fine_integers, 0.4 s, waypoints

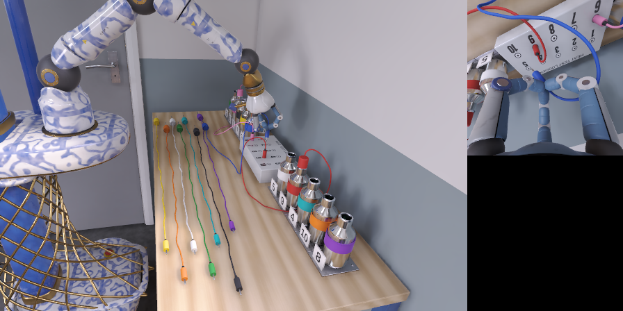R 694 -95 168, 41 8 -91, 71 59 37, 2, tips 0 -9 130, 9 3 132, -9 3 132. Base. Camera 320 -973 559, 25 85 -47, 97 -25 6
69441,-9541,16798,12315,24919,3724,190,0,-850,12996,879,277,13205,-870,278,13202,0,0,0

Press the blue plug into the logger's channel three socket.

74093,-4333,14207,14271,22496,6625,0,0,-714,12905,118,132,12770,-69,71,12694,1,1,-1
